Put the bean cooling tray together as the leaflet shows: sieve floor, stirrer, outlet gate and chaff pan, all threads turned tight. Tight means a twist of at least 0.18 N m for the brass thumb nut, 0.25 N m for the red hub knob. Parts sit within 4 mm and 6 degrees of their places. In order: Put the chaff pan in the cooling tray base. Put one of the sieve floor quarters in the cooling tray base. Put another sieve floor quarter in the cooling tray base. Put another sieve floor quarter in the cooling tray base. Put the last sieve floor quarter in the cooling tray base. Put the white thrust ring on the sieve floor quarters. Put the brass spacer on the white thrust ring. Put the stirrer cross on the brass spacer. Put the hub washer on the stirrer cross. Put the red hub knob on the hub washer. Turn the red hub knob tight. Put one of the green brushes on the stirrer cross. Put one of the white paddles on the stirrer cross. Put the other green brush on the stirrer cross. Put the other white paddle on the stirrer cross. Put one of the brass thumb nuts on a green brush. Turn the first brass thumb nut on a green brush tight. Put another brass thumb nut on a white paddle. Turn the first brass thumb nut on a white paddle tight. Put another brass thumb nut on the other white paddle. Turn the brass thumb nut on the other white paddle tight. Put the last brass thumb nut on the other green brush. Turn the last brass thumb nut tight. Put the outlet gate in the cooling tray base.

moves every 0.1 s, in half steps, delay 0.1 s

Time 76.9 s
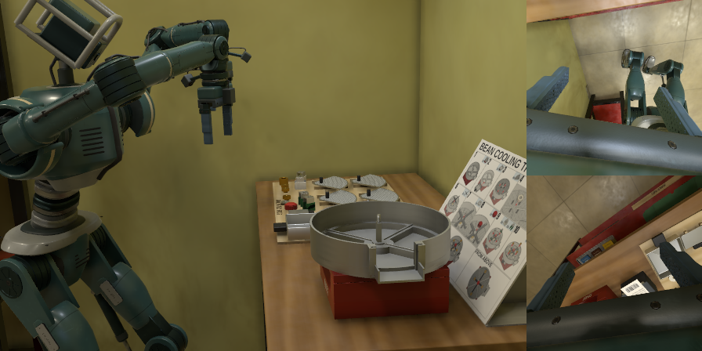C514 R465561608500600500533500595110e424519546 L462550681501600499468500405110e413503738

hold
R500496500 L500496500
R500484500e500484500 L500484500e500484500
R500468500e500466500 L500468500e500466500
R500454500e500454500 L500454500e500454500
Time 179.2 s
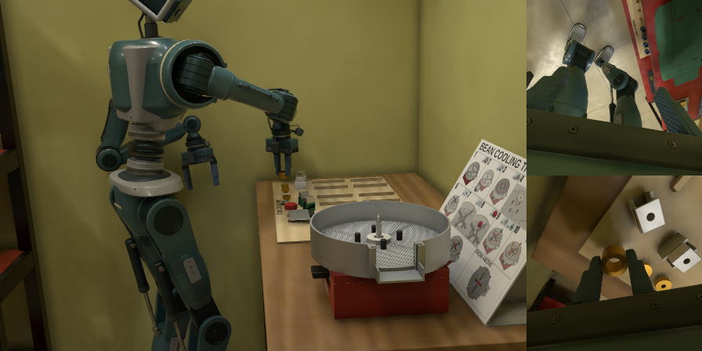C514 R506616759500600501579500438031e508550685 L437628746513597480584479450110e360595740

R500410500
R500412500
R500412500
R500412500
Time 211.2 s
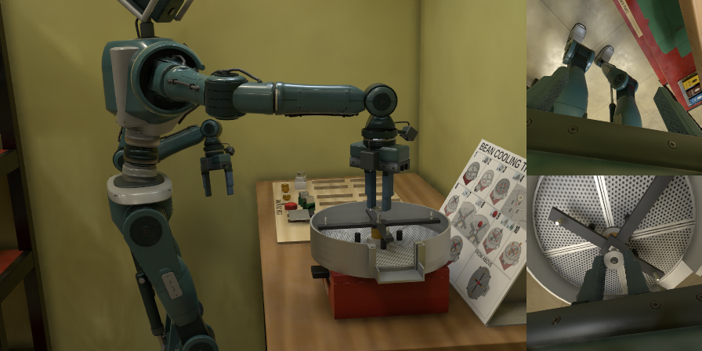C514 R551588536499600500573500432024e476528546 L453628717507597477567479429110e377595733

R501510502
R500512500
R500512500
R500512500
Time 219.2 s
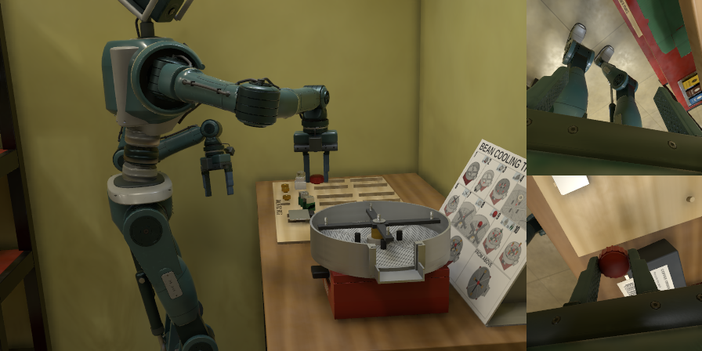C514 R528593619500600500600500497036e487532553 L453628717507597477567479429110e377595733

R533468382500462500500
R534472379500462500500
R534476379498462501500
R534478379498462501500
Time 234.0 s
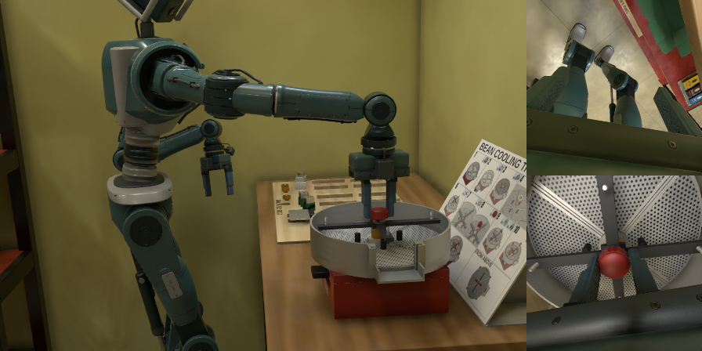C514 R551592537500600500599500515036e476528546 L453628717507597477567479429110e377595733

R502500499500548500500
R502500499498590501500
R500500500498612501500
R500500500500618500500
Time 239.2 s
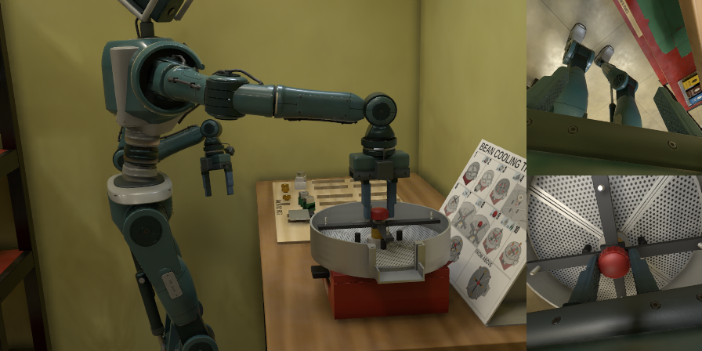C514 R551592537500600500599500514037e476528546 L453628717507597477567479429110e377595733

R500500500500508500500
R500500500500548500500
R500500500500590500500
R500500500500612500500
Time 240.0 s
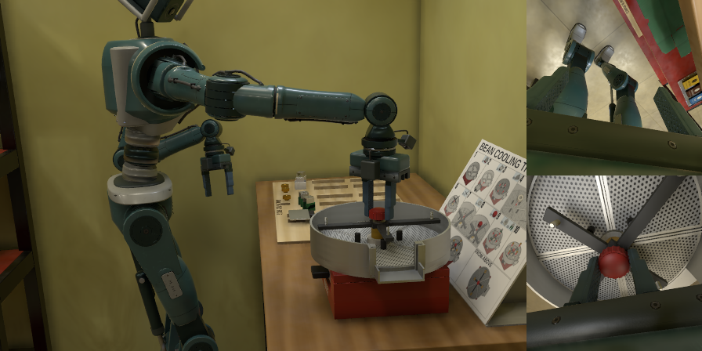C514 R551592536500600501551501414036e477529546 L453628717507597477567479429110e377595733

R500500500498616501500
R500500500498618501500
R500500500498618501500e502494499
R500500500496618501500
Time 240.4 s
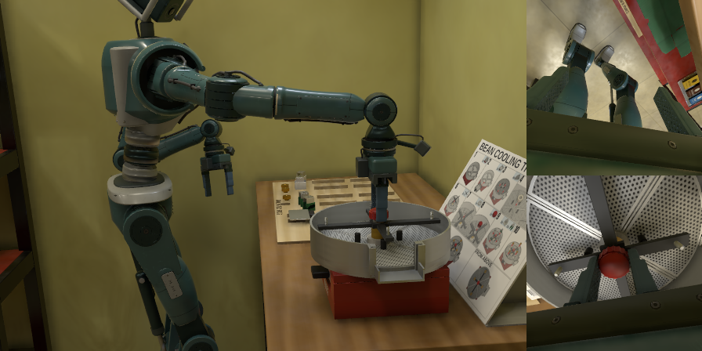C514 R551592536500600501480501402036e477528546 L453628717507597477567479429110e377595733

R500500500496618501500
R500500500496616501500
R500500500496616501500
R501500502498618501500
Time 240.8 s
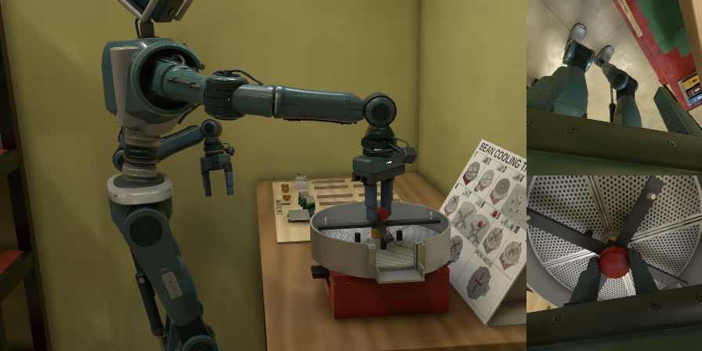C514 R551592536501600501408501460036e476528545 L453627717507597477567479429110e377595733

R501500502499618503500
R501500502499618503500
R501500502499616503500
R501500502499616503500
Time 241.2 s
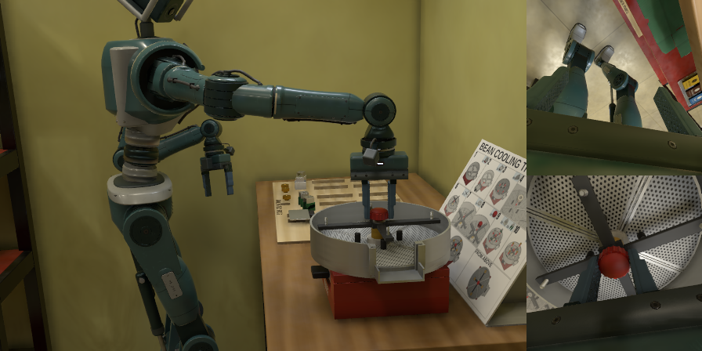C514 R551592536500600500410500543036e476529545 L453627717507597477567479429110e377595733

R501500502498610501500
R501500502500572500500
hold
hold
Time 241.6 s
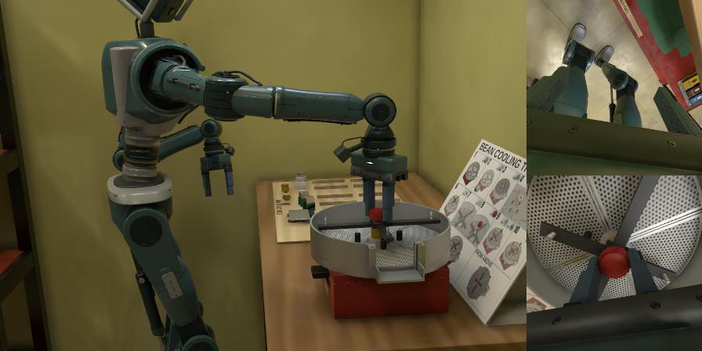C514 R551592536500600500443500582036e476529545 L453627717507597477567479429110e377595733

hold
R503500501500500500510
R503500501500500500509
hold
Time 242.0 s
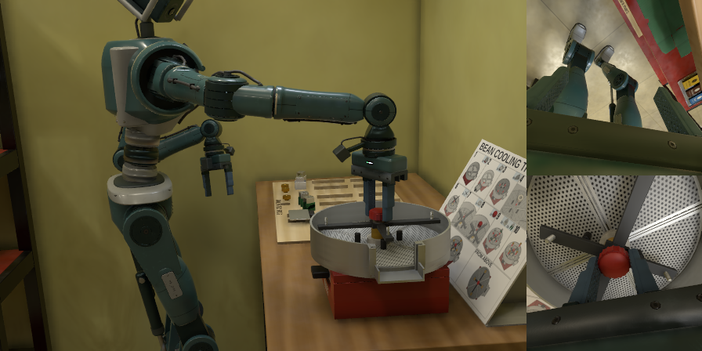C514 R551592537500600500443500582045e476529546 L453628717507597477567479429110e377595733

hold
R497500499500474500500
R498500501501430502500
R500500500501396502500
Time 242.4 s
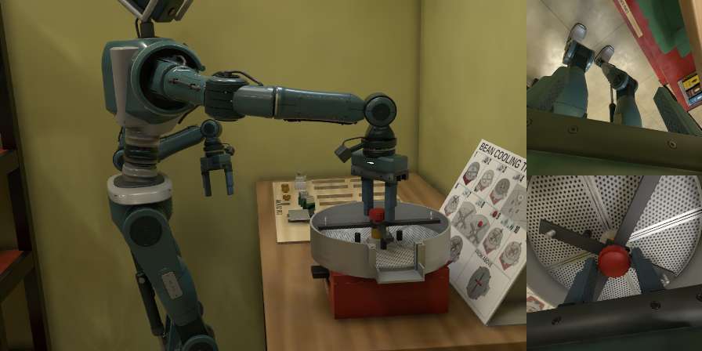C514 R551592537500600501420499560045e476529546 L453628717507597477567479429110e377595733

R500500500500386500500e504494499
R499500498500384500500
R500498500500382500500
R500500500500382500500
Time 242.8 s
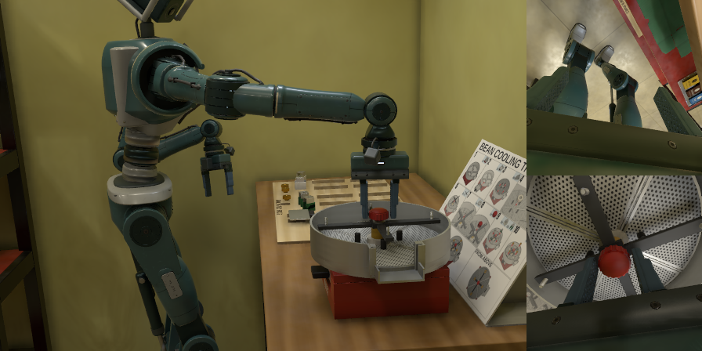C514 R551592536500600500401500490045e477528546 L453628717507597477567479429110e377595733

R500500500500382500500
R500500500501384502500
R500500500501384502500
R500502500502382499500
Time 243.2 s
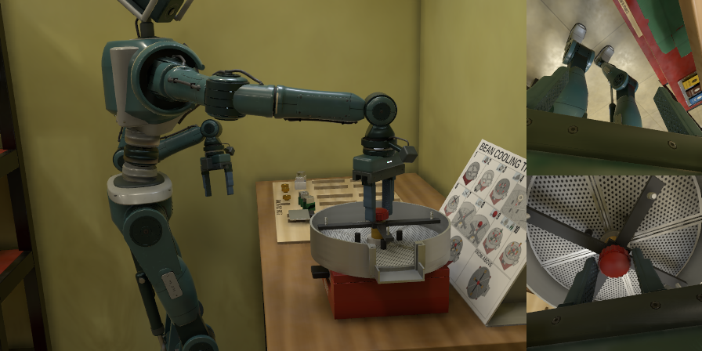C514 R551592537499600500442500419045e477529546 L453628717507597477567479429110e377595733

R500500500502382499500
R500500500500384500500
R500500500500384500500
R500500500501384502500
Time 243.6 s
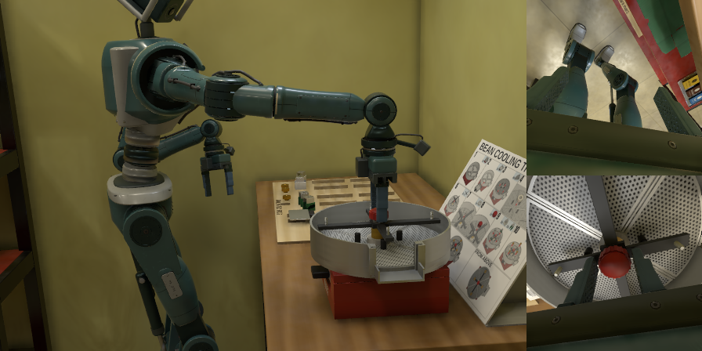C514 R551592537500600500533500406045e476529546 L453628717507597477567479429110e377595733

R500500500501384502500
R500500500500382500500
R500500500502382499500e499492498
R500500500503384501500
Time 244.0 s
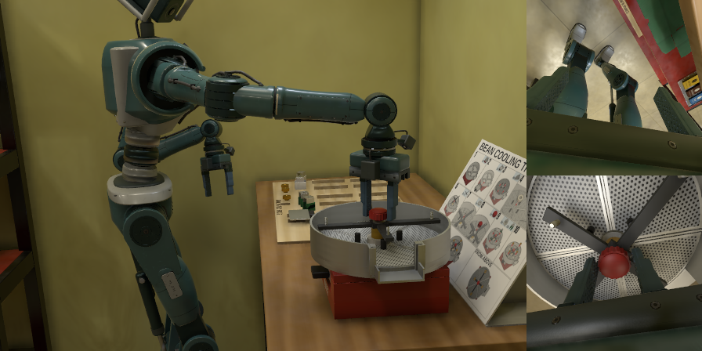C514 R551592537500600500588500453045e476528546 L453627717507597477567479429110e377595733

R502500499500382500500
R500502500500408500481
R500500500500454500500
hold
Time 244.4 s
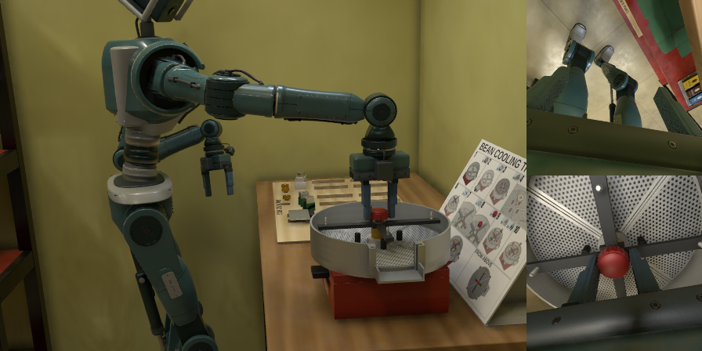C514 R551592536500600500599500514037e477528546 L453628717507597477567479429110e377595733

hold
R500498500500526500500
R500498500500570500500
R500500500500604500500
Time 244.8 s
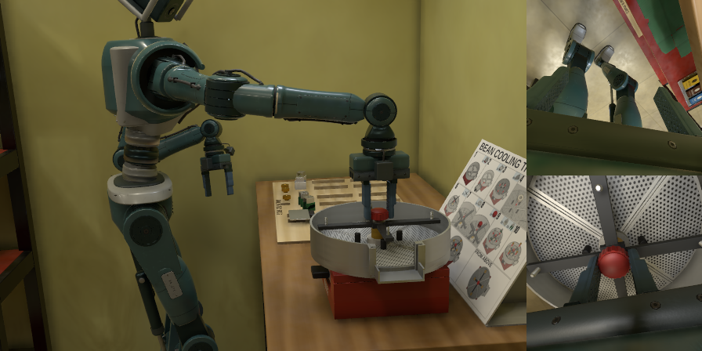C514 R551592536500600500598500482036e477528546 L453628717507597477567479429110e377595733

R500500500500616500500
R500500500497616499500
R500498500497618499500
R500498500497618499500
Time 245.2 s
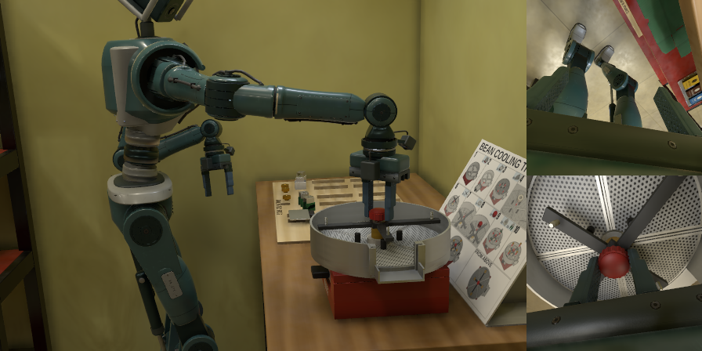C514 R551592536500600501551501414036e477529546 L453628717507597477567479429110e377595733

R500498500497616499500
R500498500497618499500
R500498500498618501500
R500498500498618501500
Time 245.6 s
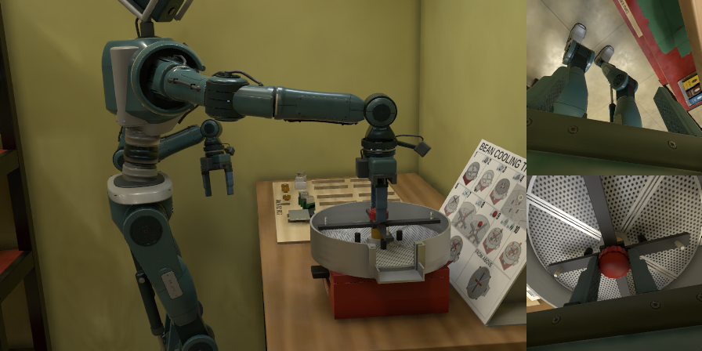C514 R551592536500600501470501405036e476529546 L453627717507597477567479429110e377595733

R500500500498618501500
R500500500496618501500e500494500
R500500500496616501500
R500500500498616501500
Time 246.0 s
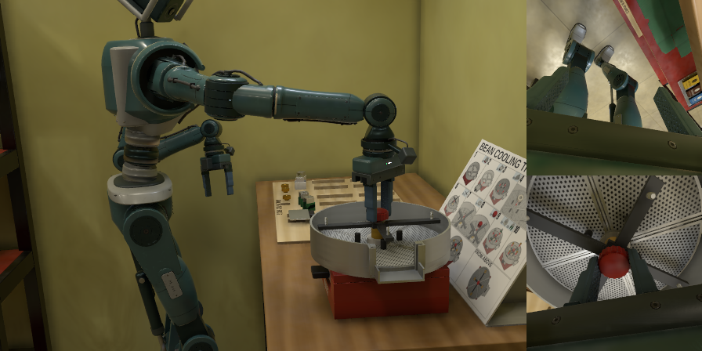C514 R551592536501600501408501460036e476528545 L453628717507597477567479429110e377595733

R500500500498618501500
R501500502499618503500
R501500502499618503500
R501500502499616503500
